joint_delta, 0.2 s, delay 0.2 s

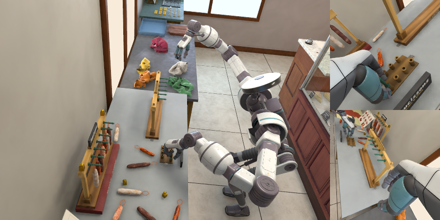R joints -23 107 95 92 115 -90 -19, 657 -454 345, 0 0 -100, 70 72 0, 37, tips 22 29 153, 30 87 155, 6 86 154. L joints 140 77 -98 121 79 -60 29, 682 327 59, 0 0 -100, -94 34 0, 12, tips 21 -35 153, 23 -81 155, 9 -54 93. Torso joints 275. Base. Camera 758 1468 1332, 0 -78 -62, -100 -6 8

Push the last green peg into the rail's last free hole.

Rt500500500i500500500m500500500 L497500500500497503501496t500496500i501504500m500500499
